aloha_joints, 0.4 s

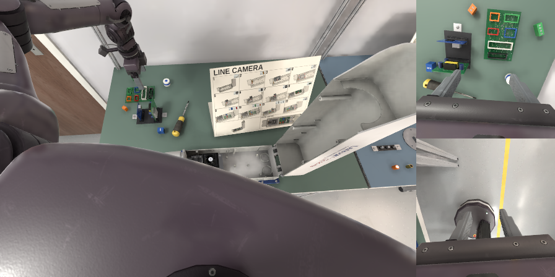R joints 66 136 -101 121 -58 1 -47, 108 -539 1055, -1 0 -100, -87 -50 0, 50. L joints 93 54 -124 63 -63 15 38, 526 471 1009, -1 0 -100, 91 42 0, 90. Torso joints 913. Base. Head 20 66. Camera 109 20 1600, 38 14 -91, 34 -94 0
[1.628, 0.935, -2.159, 1.107, -1.093, 0.265, 0.659, 0.82, 1.157, 2.373, -1.765, 2.109, -1.009, 0.016, -0.814, 0.46, 0.913, 0.000, 0.000, 0.000, 0.349, 1.151]

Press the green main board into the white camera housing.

[1.357, 0.719, -2.195, 0.598, -0.940, 0.492, 0.536, 0.82, 1.158, 2.373, -1.769, 2.107, -1.005, 0.015, -0.817, 0.46, 0.913, 0.000, 0.000, 0.000, 0.348, 1.151]
